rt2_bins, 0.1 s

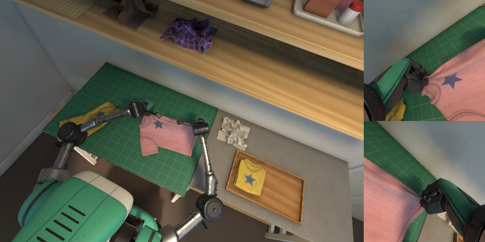R 711 -188 107, 0 0 -100, 99 14 0, 0, tips 17 45 121, 22 61 125, 4 59 124, -13 56 122, -27 58 109. L 672 82 109, 0 -1 -100, -99 -15 0, 0, tips 17 -46 122, 22 -60 125, 4 -58 124, -13 -54 122, -28 -56 109. Base. Camera 220 -203 1007, 48 10 -87, 39 -91 12

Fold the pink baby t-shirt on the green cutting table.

0 128 128 135 128 128 128 255 128 128 128 128 128 128 128 128 128 128 128 128 128 128 128 128 128 136 129 127 128 255 128 128 128 128 128 128 128 128 128 128 128 128 128 128 128 128 128 128
